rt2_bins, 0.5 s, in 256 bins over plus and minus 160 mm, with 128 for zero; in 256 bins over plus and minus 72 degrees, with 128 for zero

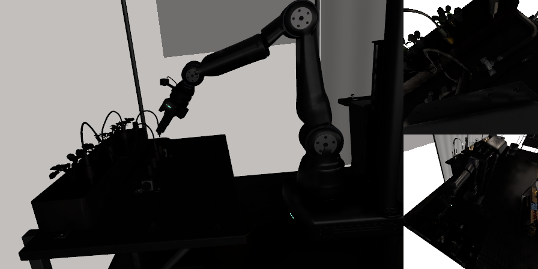R 572 -64 122, 60 -13 -79, -29 -96 -6, 10. Base. Camera 379 865 348, 6 -96 -27, -99 -3 -11

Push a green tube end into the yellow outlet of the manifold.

0 135 122 121 124 130 127 255 128 128 128
